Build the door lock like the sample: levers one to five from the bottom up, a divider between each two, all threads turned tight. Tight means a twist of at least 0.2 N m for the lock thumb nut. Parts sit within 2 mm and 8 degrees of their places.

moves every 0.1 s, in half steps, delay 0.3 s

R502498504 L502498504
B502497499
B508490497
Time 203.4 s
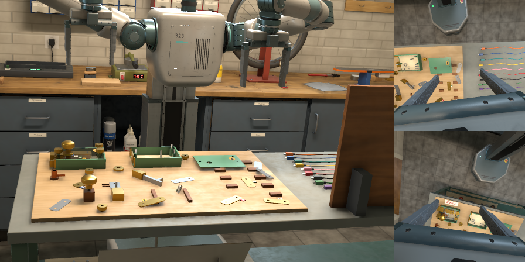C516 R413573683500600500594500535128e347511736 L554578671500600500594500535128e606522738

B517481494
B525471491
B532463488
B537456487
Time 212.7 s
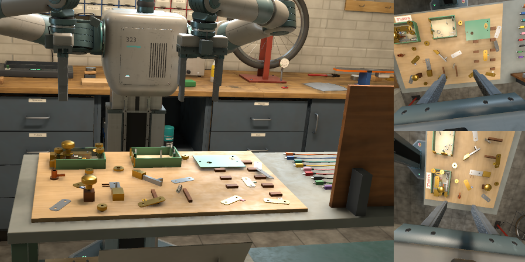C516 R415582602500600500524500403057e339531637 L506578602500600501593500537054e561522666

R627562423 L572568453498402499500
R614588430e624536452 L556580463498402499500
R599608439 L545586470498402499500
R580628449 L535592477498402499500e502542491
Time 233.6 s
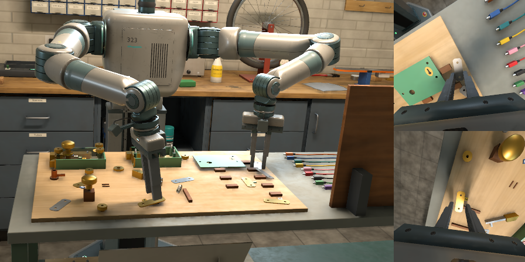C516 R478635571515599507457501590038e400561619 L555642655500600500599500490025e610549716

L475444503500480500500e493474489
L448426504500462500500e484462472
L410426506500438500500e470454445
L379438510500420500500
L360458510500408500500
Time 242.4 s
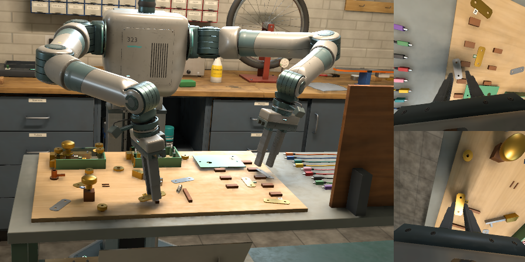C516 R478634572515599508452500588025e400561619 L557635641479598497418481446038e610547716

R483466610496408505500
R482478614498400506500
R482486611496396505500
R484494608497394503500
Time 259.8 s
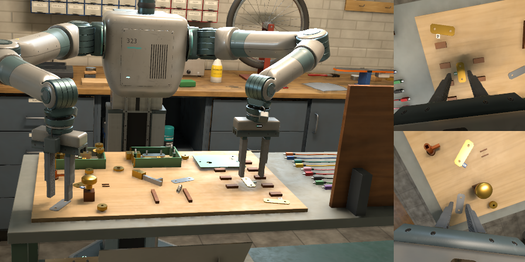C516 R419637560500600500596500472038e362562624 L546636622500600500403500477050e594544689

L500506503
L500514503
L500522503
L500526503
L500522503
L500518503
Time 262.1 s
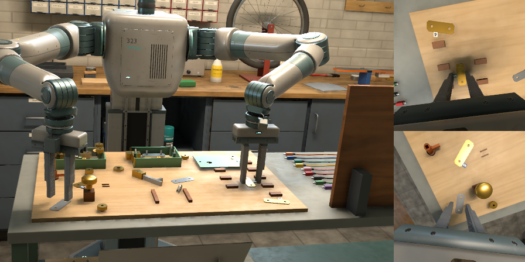C516 R419637560500600500596500472038e362562624 L546640622500600500402500478037e593546688

L393434552500562500500e474458479
L370456565500576500500
L359472569500584500500
L354486572502592501500
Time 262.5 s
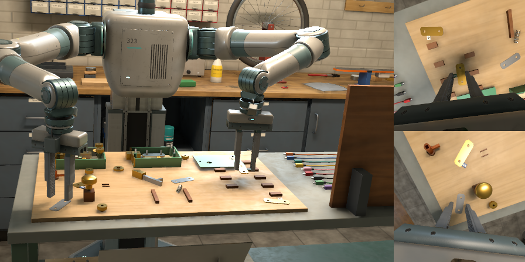C516 R419637560500600500596500472038e362562624 L537630626500600499400500499037e592541688

L353492573502594501500
L353496573502596501500e425496431
L353498573502594501500e414492428
L354498572500590500500
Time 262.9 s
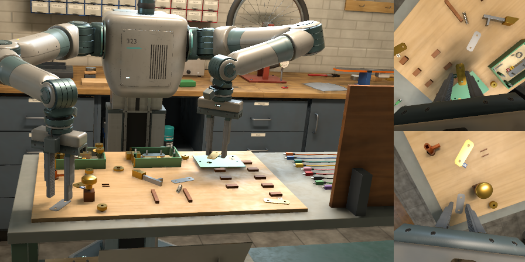C516 R419637560500600500596500472038e362562624 L514627637500600499411501546037e584537680

L358500570500584500500
L369502566500572500500
L385506559502560501500
L410516548502546501500
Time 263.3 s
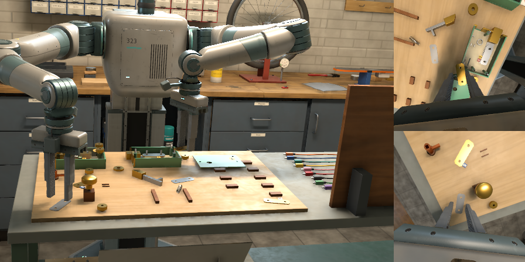C516 R419637560500600500596500472038e362562624 L490627648501600499445501584037e569535668

L431524537502534501500
L458526523e459518477
L480524512499510502500
L495516506
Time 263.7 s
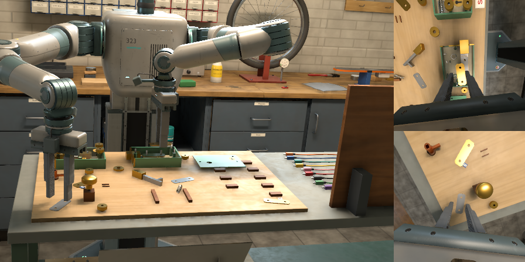C516 R419637560500600500596500472038e362562624 L474629656501600500472500596037e555537659

hold
hold
hold
hold
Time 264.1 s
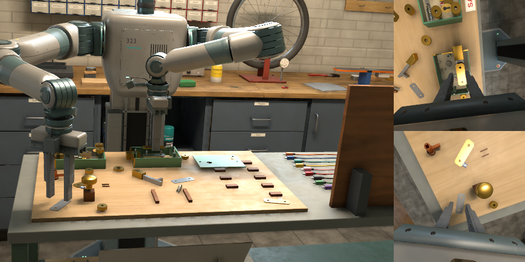C516 R419637560500600500596500472038e362562624 L471632657500600499476501597037e552539658

hold
hold
L503498503
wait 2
L503502503
L503506503
L503510503
L503512503
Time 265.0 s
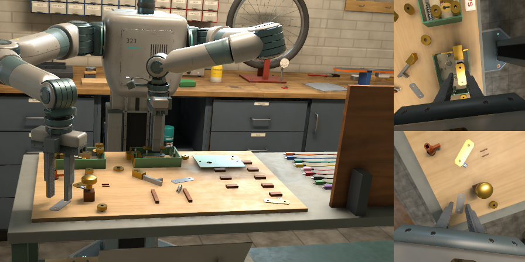C516 R419637560500600500596500472038e362562624 L471632657500600499476501597037e552539658

L502512501
L502512501500500500500
L502514501
L503514503
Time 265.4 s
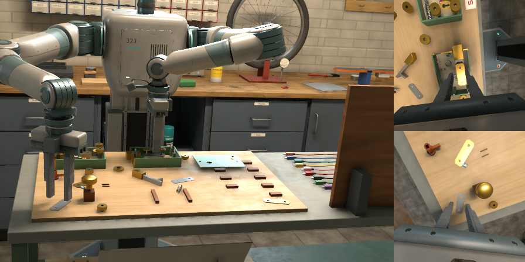C516 R419637560500600500596500472038e362562624 L472634657500600500476500597037e552541657

L503514503
L503514503500500500500
L503512503
hold
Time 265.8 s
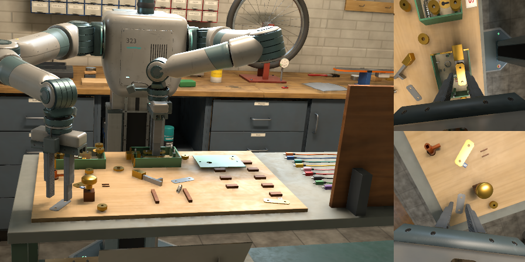C516 R419637560500600500596500472038e362562624 L471636657500600500476500597037e552542657

hold
hold
R503504503 L503500503500500500510
R503512503 L503500503500500500507
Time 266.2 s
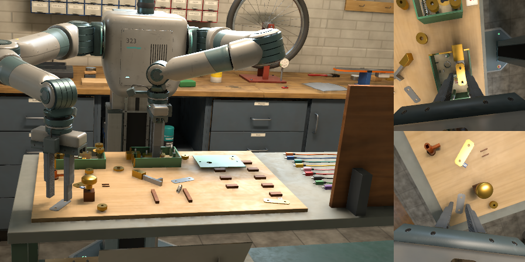C516 R419637560500600500596500472038e362562624 L471638657500600500476500597037e552544657

R503520503
R503526503 L502496501
R502522504 L500484500
R500516503 L500470500500498500500
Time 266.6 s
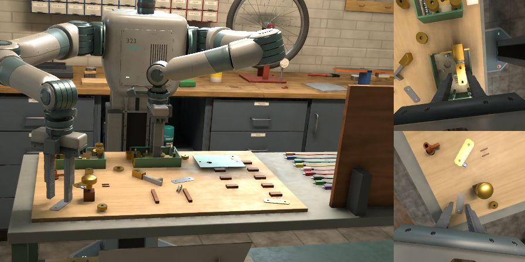C516 R419638560500600500596500472038e363563624 L472638657500600500476500597044e552544657

R500508503 L511452493500490500500
L525440485500478500500
L554444462500458500500e553462533
R503500503500500500477 L583458439500438500488e573470544
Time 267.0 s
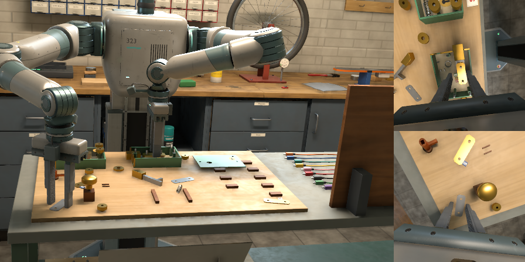C516 R419642560500600500596500472038e363564624 L472635656500600500475500597044e553541658

L606474421500418500500
R504498501500500500500 L616486414500406500500
L615494416500400500500
L611498418498400499500
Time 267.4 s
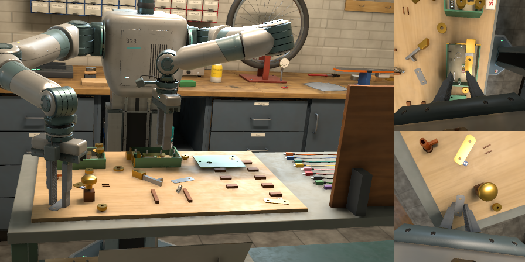C516 R419642560500600500596500472025e363564624 L482627648500600500448500585032e563536664

L604498422498398499500e549502535
R499496504 L602498426498398499500
R499486504 L601498427498398499500
R499470504 L599498426498398499500
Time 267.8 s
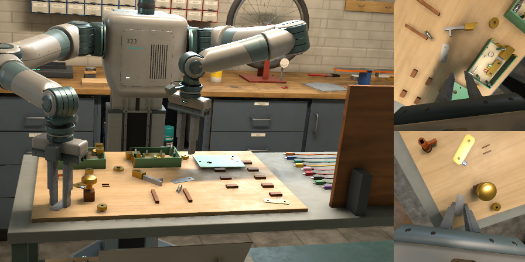C516 R419642560500600500596500472025e363564624 L500627635500600501411499545032e574537671

R502440507500504500500 L598498427498398499500
R507412516500508500500 L598498427498398499500
R523396542500516500500 L598498427498400499500e511504509
R539396573500524500500 L601498427498398499500e505504504
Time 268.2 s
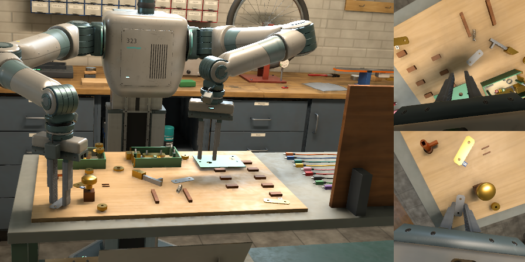C516 R419637560500600500596500471025e363562624 L518627621500600501402500482032e580537675

R555414607500530500500 L602498426498398499500e498508496
R564434627502536501500 L604498422498398499500e495512493
R570456639503538500500 L607502419498400499500e489518486
R575472646503542500500 L609506416498404499500e481522479
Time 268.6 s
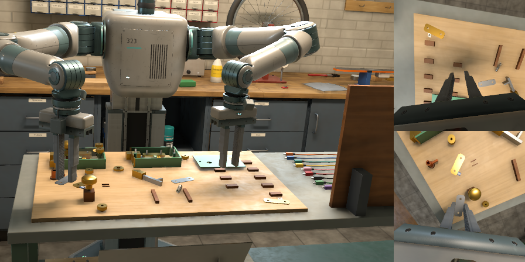C516 R426621571500600499591500459025e359555625 L534627609500600501427500432032e582538677

R575484649503544500500 L606516421498412499500
R577492650503546500500 L595526430498424499500
R577496650503546500500 L571536447498440499500
R578498651501546498500e545494485 L550544464498456499500
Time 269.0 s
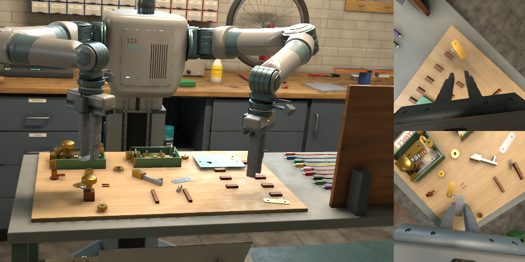C516 R436617591500600499581500442025e358551626 L550628597499600501466500406032e580541675

R577500650501546498500e557488484 L528540479498474499500
R577500653501546498500e569492482 L512532492498486499500
R575502651503546500500e580492480 L503518500
R577506650503544500500
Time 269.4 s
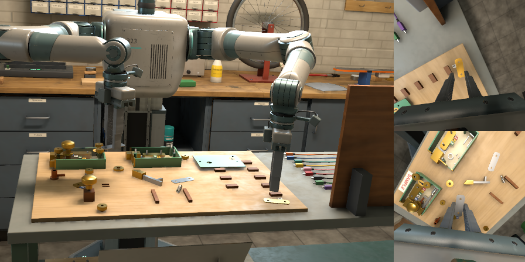C516 R449616617500600499562499421025e363550624 L560635589499600501495501400032e577546671

R575514649503542500500
R572524643501538498500
R563538626501532498500 L499498502
R552550607501528498500
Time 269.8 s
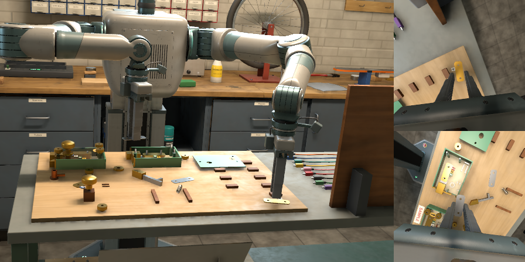C516 R460617638499600499543500410025e377548621 L560637589500600500497500400032e576548671

R536558576501522498500
R522560549501516498500
R510550526
R503538513
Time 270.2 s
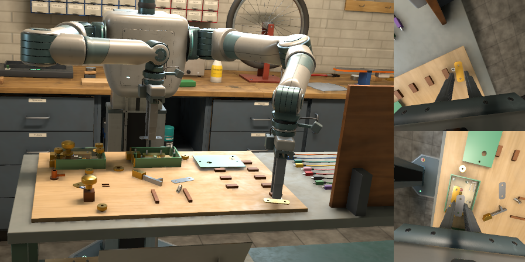C516 R469624656499600500528500404025e393553619 L560637589500600500496500400032e576548671

R499522504
hold
hold
hold
